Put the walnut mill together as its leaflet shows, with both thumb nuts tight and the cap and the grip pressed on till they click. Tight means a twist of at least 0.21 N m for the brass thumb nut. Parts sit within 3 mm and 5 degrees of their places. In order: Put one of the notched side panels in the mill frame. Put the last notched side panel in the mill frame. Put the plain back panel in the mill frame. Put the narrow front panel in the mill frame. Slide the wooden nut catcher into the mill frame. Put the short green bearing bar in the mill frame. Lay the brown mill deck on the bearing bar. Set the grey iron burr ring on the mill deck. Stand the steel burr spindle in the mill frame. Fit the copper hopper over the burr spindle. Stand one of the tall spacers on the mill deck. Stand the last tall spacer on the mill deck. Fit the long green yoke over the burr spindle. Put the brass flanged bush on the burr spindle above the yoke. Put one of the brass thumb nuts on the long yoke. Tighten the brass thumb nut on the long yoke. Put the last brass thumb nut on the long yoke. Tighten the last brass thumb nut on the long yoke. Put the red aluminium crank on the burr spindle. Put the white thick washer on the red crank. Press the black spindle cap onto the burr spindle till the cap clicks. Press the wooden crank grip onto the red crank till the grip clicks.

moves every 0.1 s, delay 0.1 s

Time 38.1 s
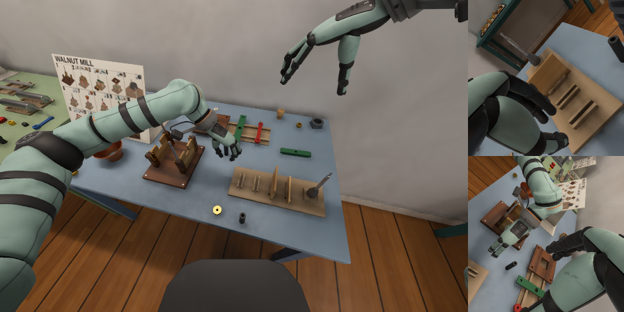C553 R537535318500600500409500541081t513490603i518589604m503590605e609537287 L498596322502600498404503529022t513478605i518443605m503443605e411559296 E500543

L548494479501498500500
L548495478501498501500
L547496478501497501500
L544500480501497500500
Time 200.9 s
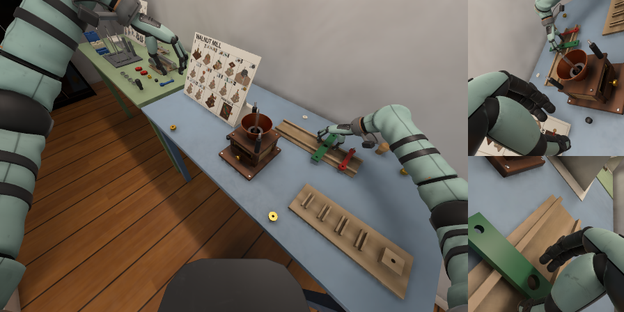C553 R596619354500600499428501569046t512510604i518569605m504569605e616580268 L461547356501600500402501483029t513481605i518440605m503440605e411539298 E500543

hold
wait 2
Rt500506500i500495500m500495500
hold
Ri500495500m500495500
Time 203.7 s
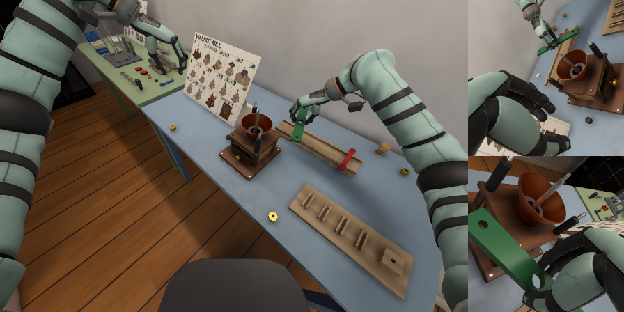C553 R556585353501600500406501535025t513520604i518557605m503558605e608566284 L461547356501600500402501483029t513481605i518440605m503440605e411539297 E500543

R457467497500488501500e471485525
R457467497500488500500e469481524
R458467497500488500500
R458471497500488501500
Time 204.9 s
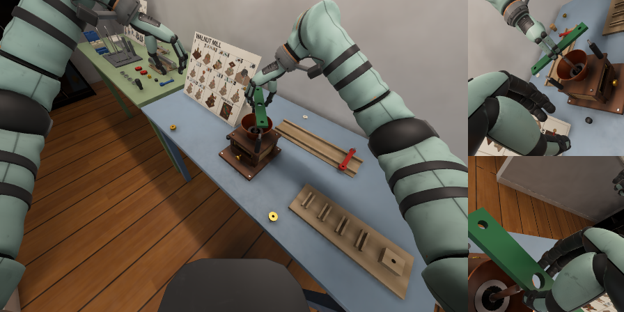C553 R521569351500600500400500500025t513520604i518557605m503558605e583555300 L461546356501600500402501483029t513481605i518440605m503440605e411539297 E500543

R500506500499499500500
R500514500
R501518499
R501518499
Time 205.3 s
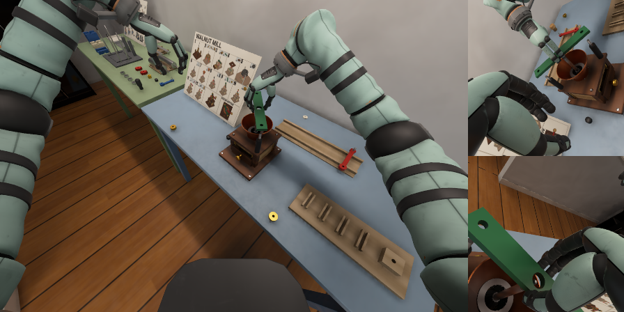C553 R521573352500600499400500499025t513520604i518557605m503558605e583557300 L461547356501600500402501483029t513481605i518440605m503440605e411539297 E500543

R501510498
hold
R500498499
hold
hold
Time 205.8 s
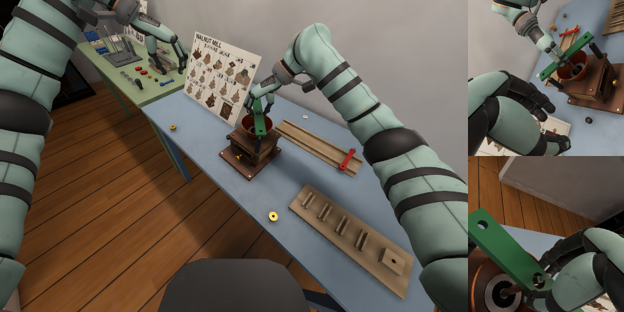C553 R521578352500600499400500499025t513520604i518557605m503558605e583560299 L461546356501600500402501483029t513481605i518440605m503440605e411539297 E500543

R500500499
R500502499500499500500
R500503498
R500503498
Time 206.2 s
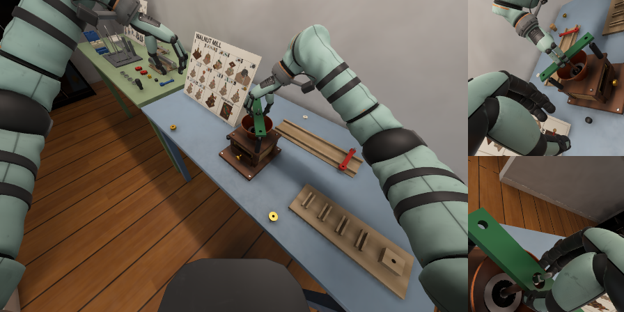C553 R521579352500600499400500499025t513520604i518557605m503558605e583561299 L461546356501600500402501483029t513481605i518440605m503440605e411539297 E500543

Rt500516496
hold
R500499498
hold
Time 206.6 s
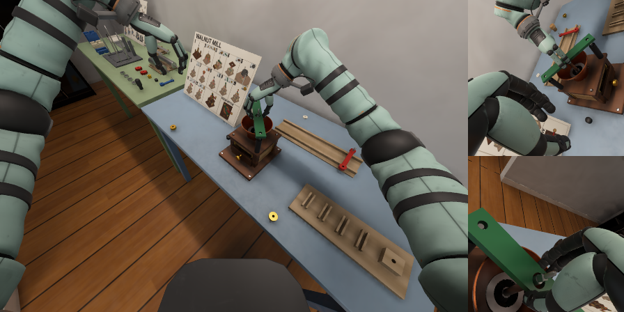C553 R521580352500600499400500499025t512520604i518557605m503558605e583561299 L461546356501600500402501483029t513481605i518440605m503440605e411539297 E500543

R500499499
R501503499501500501500
R501508498501501501500
R501509498
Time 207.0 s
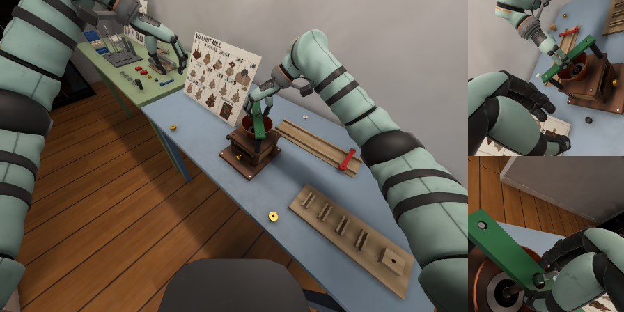C553 R521581352499600500400499499025t512520604i518557605m503558605e583562299 L461546356501600500402501483029t513481605i518440605m503440605e411539297 E500543

R500506498
R500504498
hold
hold
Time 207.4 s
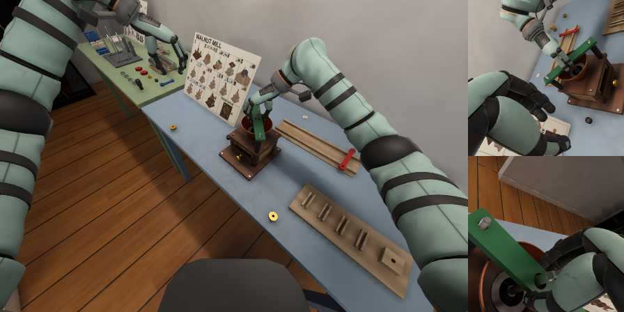C553 R521584352499600500400499500025t511520604i518557605m503557605e584564299 L461546356501600500402501483029t513481605i518440605m503440605e411539298 E500543

R500502499
R500502499500501499500
hold
hold
R501505498
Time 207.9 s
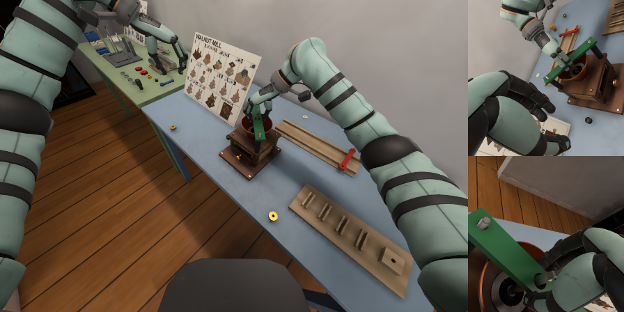C553 R521584352499600500400499501025t511520604i518557605m503557605e584564299 L461547356501600500402501483029t513481605i518440605m503440605e411539298 E500543

R501508498
R500508499
Rt503517496i499491498m501494498
hold
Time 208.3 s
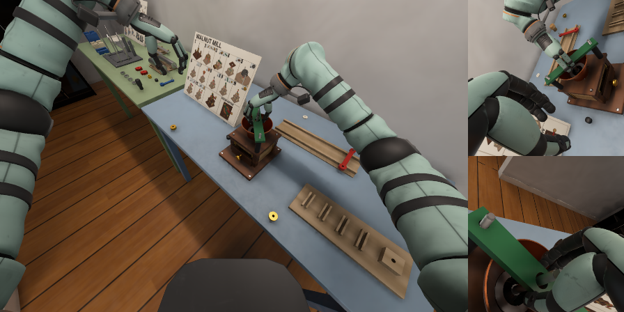C553 R521586351499600500400499501025t511519604i518557605m503557605e584566298 L461547356501600500402501483029t513481605i518440605m503440605e411539298 E500543

hold
R501501499t502513497i500493498m500496499
Rt501504500i500498500m500499500
Rt500499500i500501500m500501500
Rt500499500i500501500m500501500
Rt500498500i500502500m500502500
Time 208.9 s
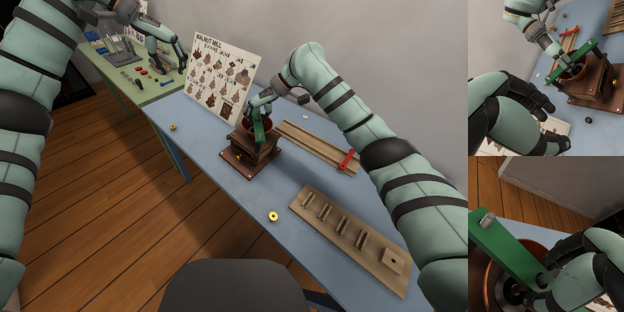C553 R521586351499600500400499500027t512518605i518557605m504558605e584566298 L461546356501600500402501483029t513481605i518440605m503440605e411539298 E500543

Rt500498500i500503500m500503500
Rt500495500i500506500m500506500
Rt501495500i500506500m500506500
Ri500505500
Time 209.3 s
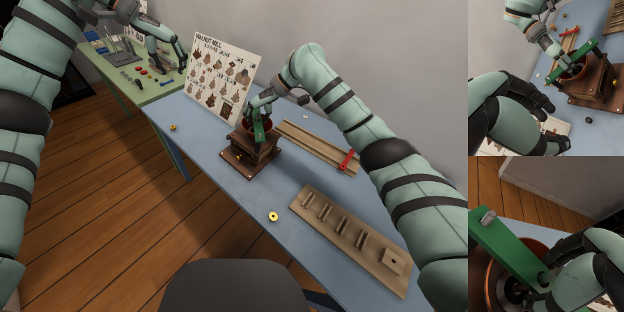C553 R521586351500600500400500501032t511516605i518561605m504561605e584566298 L461546356501600500402501483029t513481605i518440605m503440605e411538297 E500543

Rt501498500
Rm500501500
hold
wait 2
R500488499i500501500m500501500
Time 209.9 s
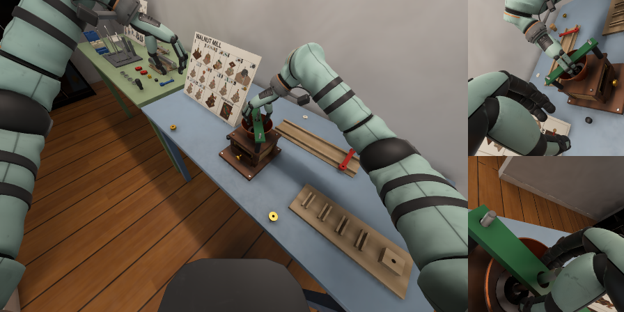C553 R521586351500600500400500501041t512512605i518565605m504566605e584566298 L461546356501600500402501483029t513481605i518440605m503440605e411539297 E500543

R501475499500501500500
R504462498500502500500
R509454496500503500500
R521456494500507500500
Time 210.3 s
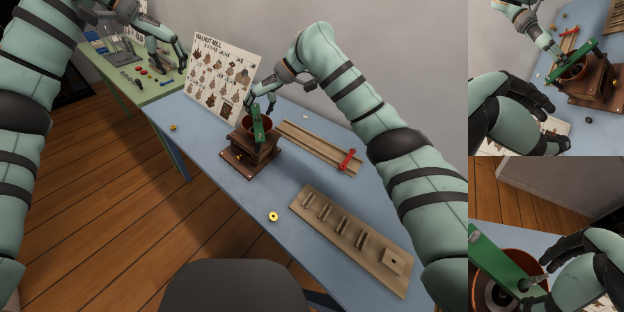C553 R522574351500600500400500503042t512512605i518566605m504567605e585560299 L461546356501600500402501483029t513481605i518440605m503440605e411538297 E500543

R535466492500512500500
R545484490500515500500e535498484
R551501490500517500500e539509477
R551513490499518500500
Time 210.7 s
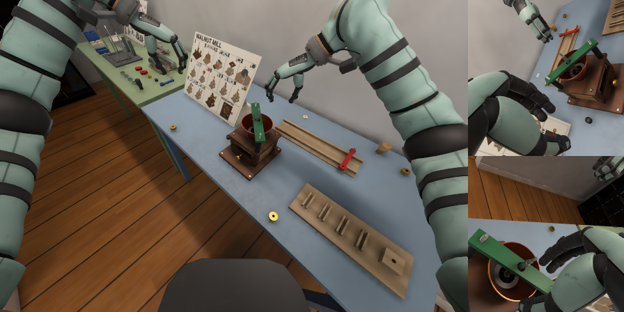C553 R538563348500600501402500522042t513512605i518566605m504567605e597553295 L461546356501600500402501483029t513481605i518440605m503440605e411538297 E500543

R550518490499517500500
R549520490500516500500
R548520490500517500500
R548520490499517500500
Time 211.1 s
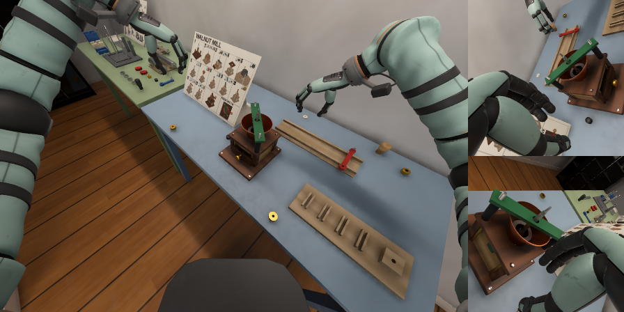C553 R557570345500600501410499544042t513512605i518566605m504567605e614558281 L461546356501600500402501483029t513481605i518440605m503440605e411538297 E500543

R548520490499517500500e523509466
R548520490500517500500e520509466
R548520490500517499500e517506467
R548520490499516499500
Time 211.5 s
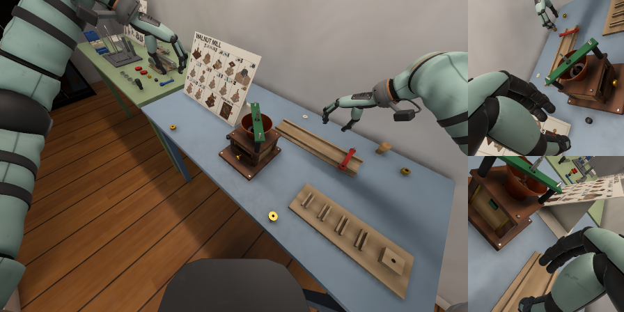C553 R582581340499600501427499568042t513512605i518566605m504567605e625561264 L461546356501600500402501483029t513481605i518440605m503440605e411538298 E500543

R548520489499516500500
R548520489500517500500
R547519490500517499500
R547519490500517499500
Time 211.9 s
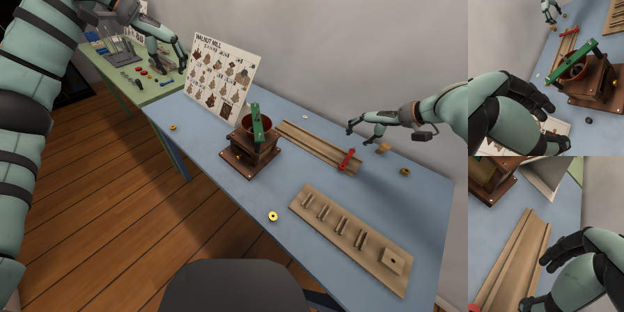C553 R603591336499600500447499585042t513512605i518566605m504567605e632562249 L461547356501600500402501483029t513481605i518440605m503440605e411539298 E500543

R547520490500517499500e504506479
R548520490500517499500e502508483
R548520491500517500500e501508486
R547519490500517500500e500508489
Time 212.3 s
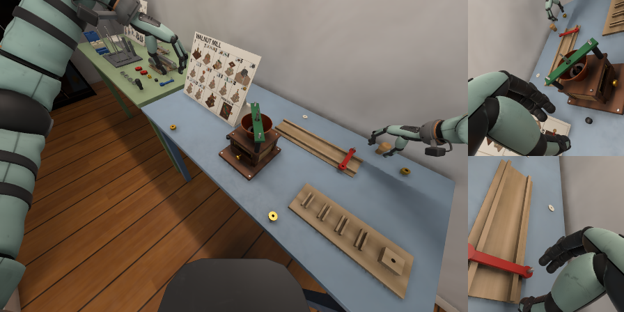C553 R625600332499600500470499596042t513512605i518566605m504567605e634564239 L461546356501600500402501483029t513481605i518440605m503440605e411539298 E500543

R547520490499517499500
R547520490499518499500
R547520490500518499500
R545518491500516499500
